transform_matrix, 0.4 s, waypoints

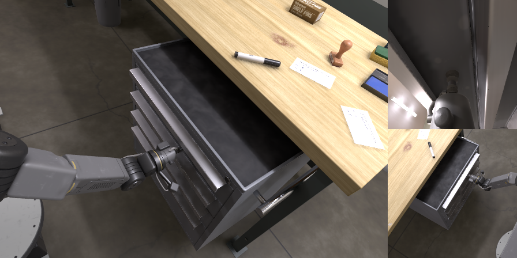R 676 -258 28, 100 0 0, 0 0 -100, 40. Camera 352 -565 651, 47 44 -77, 81 -55 18
matrix: 0.003 -0.002 1.000 0.676 -1.000 0.005 0.003 -0.258 -0.005 -1.000 -0.002 0.028; gripper: 0.040

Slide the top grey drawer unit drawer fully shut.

matrix: 0.004 -0.002 1.000 0.666 -1.000 0.004 0.004 -0.258 -0.004 -1.000 -0.002 0.028
